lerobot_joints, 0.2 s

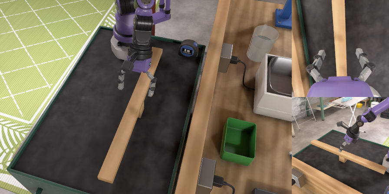R joints 11 2 131 16 26 -155, 287 -119 101, 30 -30 -91, -71 -71 0, 82. Camera 740 -323 720, -54 29 -79, 47 88 -1
{"j1.pos": 10.5, "j2.pos": 1.5, "j3.pos": 130.6, "j4.pos": 15.6, "j5.pos": 26.0, "j6.pos": -155.1, "grip.pos": 99}

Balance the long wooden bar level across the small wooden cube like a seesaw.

{"j1.pos": 10.2, "j2.pos": -3.6, "j3.pos": 125.9, "j4.pos": 17.3, "j5.pos": 35.5, "j6.pos": -158.1, "grip.pos": 99}
